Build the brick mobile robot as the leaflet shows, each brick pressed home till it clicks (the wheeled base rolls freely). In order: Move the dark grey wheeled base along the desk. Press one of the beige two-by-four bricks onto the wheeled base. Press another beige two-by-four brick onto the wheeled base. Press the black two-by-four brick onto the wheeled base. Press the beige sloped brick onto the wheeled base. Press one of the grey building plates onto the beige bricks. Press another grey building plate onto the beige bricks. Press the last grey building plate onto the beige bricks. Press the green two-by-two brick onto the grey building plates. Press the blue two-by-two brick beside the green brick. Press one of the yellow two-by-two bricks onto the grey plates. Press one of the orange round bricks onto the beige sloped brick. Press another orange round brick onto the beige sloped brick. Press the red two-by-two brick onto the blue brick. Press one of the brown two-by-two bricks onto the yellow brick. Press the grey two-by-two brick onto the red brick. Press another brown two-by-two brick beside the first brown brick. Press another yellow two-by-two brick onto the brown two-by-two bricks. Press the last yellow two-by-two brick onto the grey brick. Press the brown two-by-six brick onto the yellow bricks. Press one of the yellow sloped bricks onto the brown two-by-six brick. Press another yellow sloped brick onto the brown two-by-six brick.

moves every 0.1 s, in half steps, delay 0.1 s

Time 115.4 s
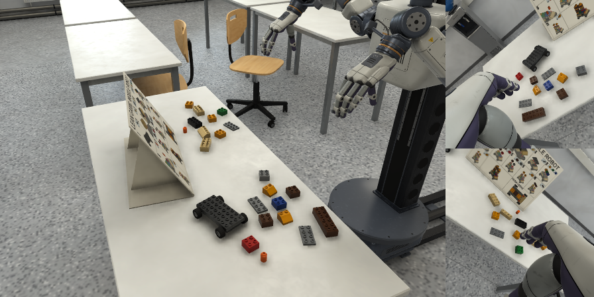C532 R553604591500600500408500460096t515488623i521606624m504606625r487607622l472604602e597533678 L583602462500600500592500540096t515512623i521394624m504394625r487393622l472396602e667605452

hold
B505500500
B517500500
B533500500
B546500500
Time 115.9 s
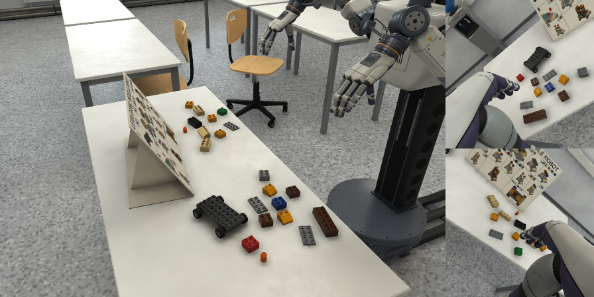C532 R550603590499600500408499460096t515488623i521606624m504606625r487607622l472604602e594533677 L581601461499600499592501540096t515512623i521394624m504394625r487393622l472396602e665605450

B554499500
B554499500
B548500500
B537500501
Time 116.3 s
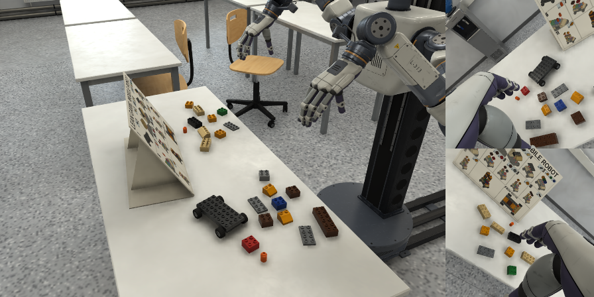C532 R527604580500600500408500460096t515488623i521606624m504606625r487607622l472604602e574533669 L558602452500600500592500540096t515512623i521394624m504394625r487393622l472396602e645605442

B522500501
hold
hold
hold
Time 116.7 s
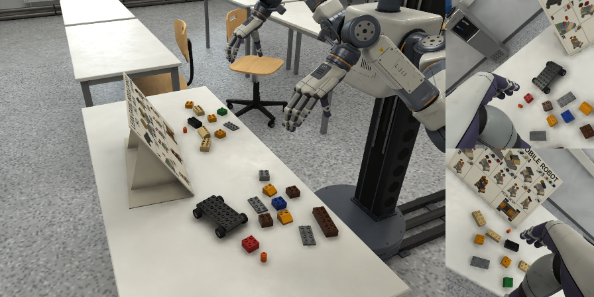C532 R520604576500600500408501460096t515488623i521606624m504606625r487607622l472604602e564533664 L551602448501600500592500540096t515512623i521394624m504394625r487393622l472396602e635605438

hold
hold
hold
hold
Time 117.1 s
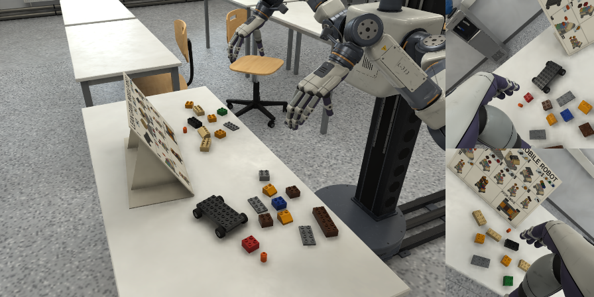C532 R520604577500600500408500460096t515488623i521606624m504606625r487607622l472604602e565533665 L552602448500600500592500540096t515512623i521394624m504394625r487393622l472396602e636605438

hold
hold
hold
hold
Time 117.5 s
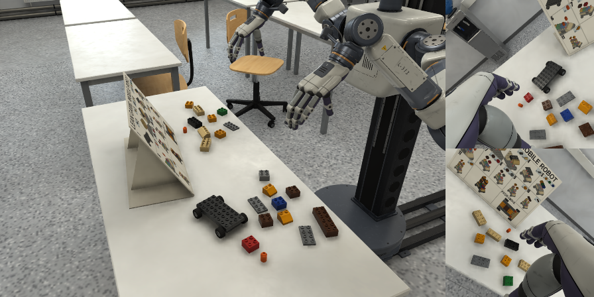C532 R521604577500600500408500460096t515488623i521606624m504606625r487607622l472604602e564533665 L552602448500600500592500540096t515512623i521394624m504394625r487393622l472396602e635605438

R499500502
R493496508499502502500
R486492518499506502500
R476488528499508504500e515502519
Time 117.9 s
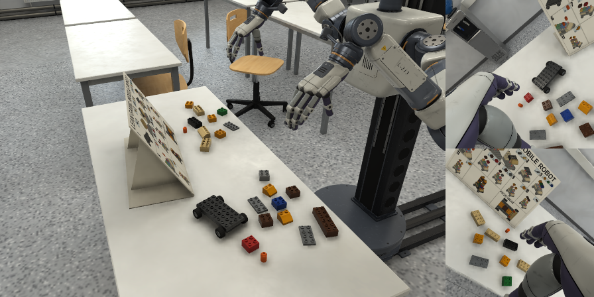C532 R520603578499600500408499461096t515488623i521606624m504606625r487607622l472604602e565533665 L552602448500600500592500540096t515512623i521394624m504394625r487393622l472396602e635605438

R469484538496510505500e521504526
R463478549496512507500e525508533
R459476560496516507500e527514540
R456476572494518506500e530518543
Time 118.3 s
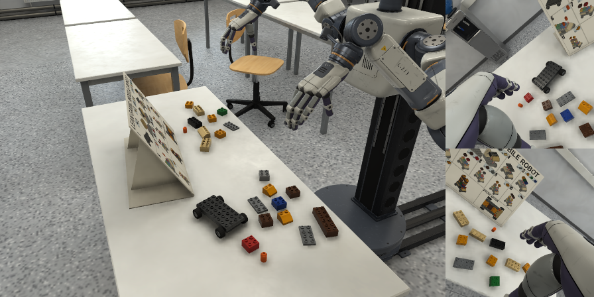C532 R513600587495600498405495469096t515488623i521606624m504606625r487607622l472604602e569534671 L552602448500600500592500540096t515512623i521394624m504394625r487393622l472396602e635605438

R453480579494518506500e533524548
R453482588494520506500e534530551
R457486595492520504500e534536551
R460492598491520503500e535544553
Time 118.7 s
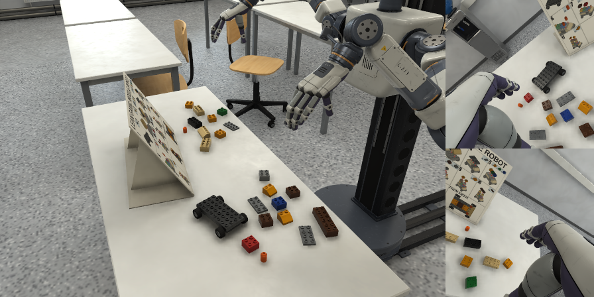C532 R503596604491599493402490483096t515488623i521606624m504606625r487607622l472604602e575540681 L552602448500600500592500540096t515512623i521394624m504394625r487393622l472396602e635605438

R462502599491520503500e532552550
R464514598489520501500e526560548
R467524590490518499500e521566545
R470536581489514496500e514572540
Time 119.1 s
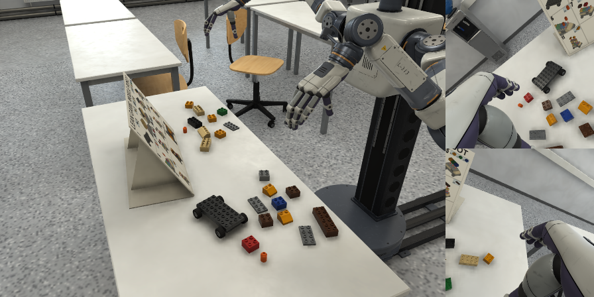C532 R495597625488598486401488498096t515488623i521606624m504606625r487607622l472604602e582551692 L552602448500600500592500540096t515512623i521394624m504394625r487393622l472396602e635605438

R473548569489510496500e508578534
R475556553491506495500e496578524
R476564536492502493500e488580517
R475568517492500493500e479580508
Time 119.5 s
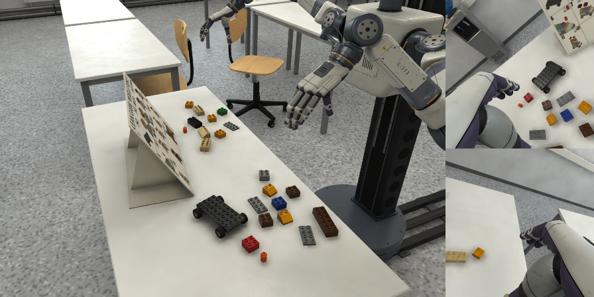C532 R490607638491597479400491505096t515488623i521606624m504606625r487607622l472604602e584567699 L552602448500600500592500540096t515512623i521394624m504394625r487393622l472396602e635605438

R475570498494496492500e470576501
R475570479496492492500e462570494
R476564465498488493500
R475558454502484494500
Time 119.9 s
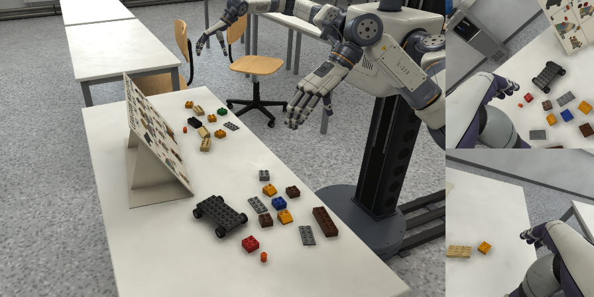C532 R485622636497597474400497501096t515488623i521606624m504606625r487607622l472604602e578583700 L552602448500600500592500540096t515512623i521394624m504394625r487393622l472396602e635605438

R477552446503482497500e448548473
R478544438507482498500e449530469 Le503498499
R479532436508482501500e448516466
R480526432510480501500e445512461
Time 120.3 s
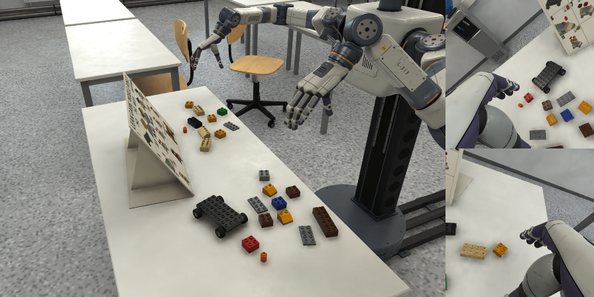C532 R480632625503597477401500488096t515488623i521606624m504606625r487607622l472604602e568593694 L552602448500600500592500540096t515512623i521394624m504394625r487393622l472396602e636605438

R481522435512480502500e448506460
R482516444514482502500e454500462
R485508449513482504500e457492463
R487502456513484504500e464488467
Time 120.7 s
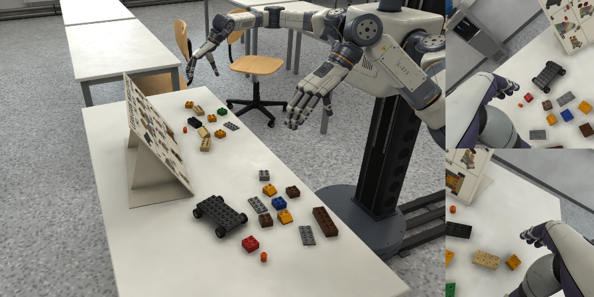C532 R476636612504599487403501474096t515488623i521606624m504606625r487607622l472604602e557595686 L551602448500600500592500540096t515512623i521394624m504394625r487393622l472396602e636605438

R488500460513486506500e468488469
R489498469511490506500e473488472
R491498476509492505500e480488479
R494498481507492504500e486490485
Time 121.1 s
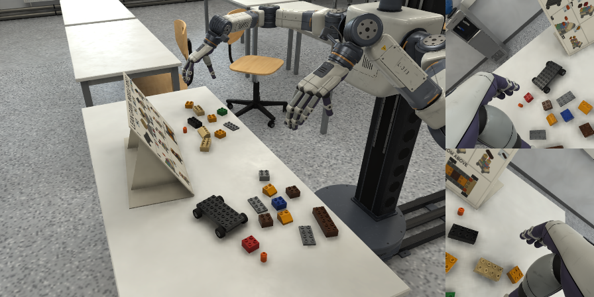C532 R473636605502600496406500465096t515488623i521606624m504606625r487607622l472604602e550592680 L552602448500600500592500540096t515512623i521394624m504394625r487393622l472396602e636605438

R494498486508494502500e489492488
R497498491e492494491
R497498497502498501500
hold
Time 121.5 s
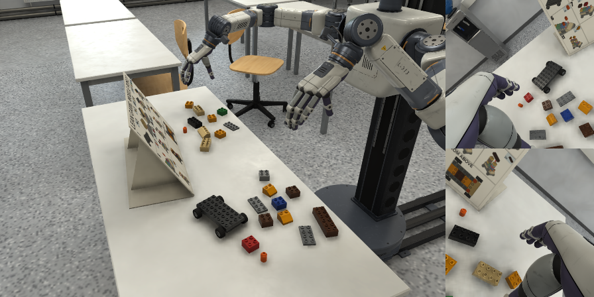C532 R472636603500600500408500462096t515488623i521606624m504606625r487607622l472604602e547590677 L552602448500600500592500540096t515512623i521394624m504394625r487393622l472396602e636605438

R500500500
hold
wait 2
Li501500500r500511501l500502501
Li502500500m501500500r500542494l502524507
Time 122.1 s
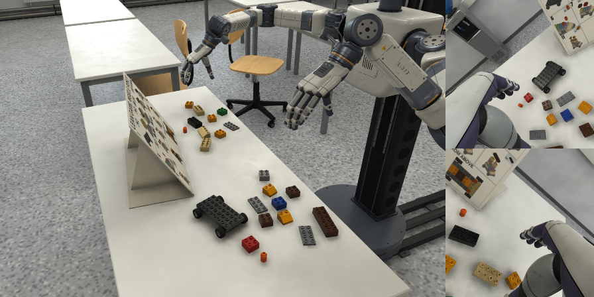C532 R472636603500600500408500461096t515488623i521606624m504606625r487607622l472604602e547590677 L552602448500600500592500540096t515512623i521394624m504394625r487393622l472396602e636605438

Li502500500m502500500r502563467l506554496
Lr503550448l507560468
Ll505537455
Ll501510465
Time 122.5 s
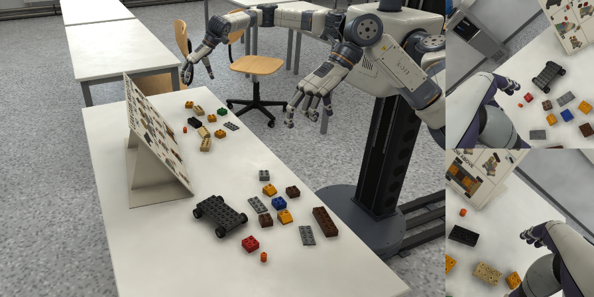C532 R472636603500600500408500461096t515488623i521606624m504606625r487607622l472604602e547590677 L552602448500600500592500540096t515512623i523395624m506394625r489457590l477451597e636605438

Ll500500486
Lr500499495l500499494
hold
Ri501500500r500489501l500498501 Lr500500498
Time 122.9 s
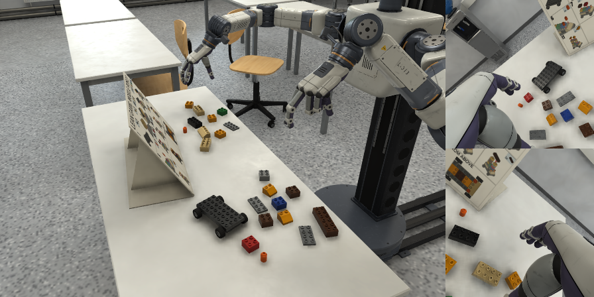C532 R472636603500600500408500461096t515488623i521606624m504606625r487607622l472604602e547590677 L552602448500600500592500540096t515512623i523394624m506394625r490460569l478461562e636605438

Ri502500500m501500500r500458494l502476507 Lr500500499
Ri502500500m502500500r502437467l506446496
Rm502500500r503450448l507440468
Rl505463455
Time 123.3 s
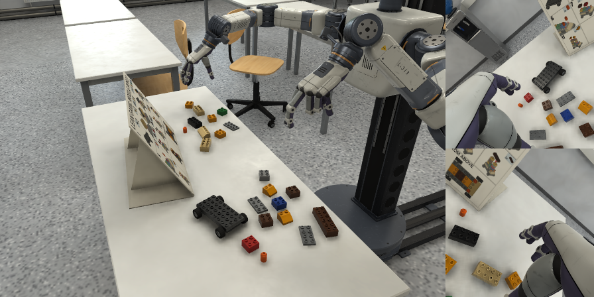C532 R472636603500600500408500461096t515488623i523605624m505606625r488561613l474576609e547590677 L552602448500600500592500540096t515512623i523394624m506394625r490460566l479461560e636605438

Rl501490465
Rl500500486
Rt500501500i500499500m500499500r500501495l500501494 Lt500499500i500501500m500501500
R500512500t500512501i500485501m500488500 L490504497500498500500t500488501i500514501m500512500
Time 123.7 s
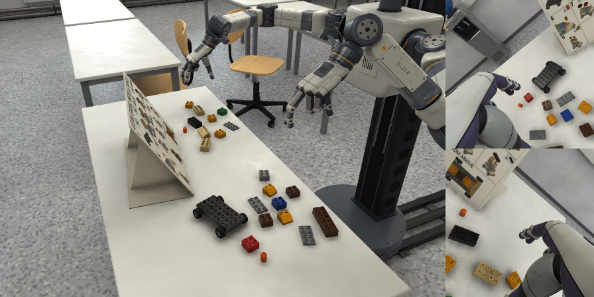C532 R472636603500600500408500461096t515488623i523606624m506606625r490539571l478539563e547590677 L552602448500600500592500540096t515512623i523394624m506394625r490460566l479461560e636605438

R498534499 L475508494500496500500
R494566498t500514501i501487500m500488500 L449528490500492500500t500493501i501506500m500511500
R490596497t500512500i501489500m500488500 L421556483500488500500t500496500i501502500
R490598497t500513500i500488500m500488500 L404580479500486500500t500495500i500503500m500502500
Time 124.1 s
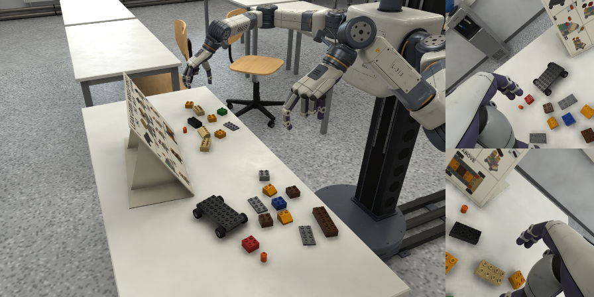C532 R472642603500600500408500461076t515501624i523590625m506594625r490540566l479539560e547592676 L546604447500600500590500543079t515501624i523407625m506406625r490460566l479461560e632606439

R492578498t500513500i500489500m500488500 L398590477500484500500t500490501i500506501m500503500r500500498l500500498
R499546497499500502500t500505500i500495500m500494500 L399594476499484502500t500499500i499500500m501500500r499500500l501500500
Rt500503500i500497500m500495500 L399596476499484502500t500502500i500498500r500500501
R500502500t500502500m500496500 L400600478497484501500m500499500r500500501l500500501
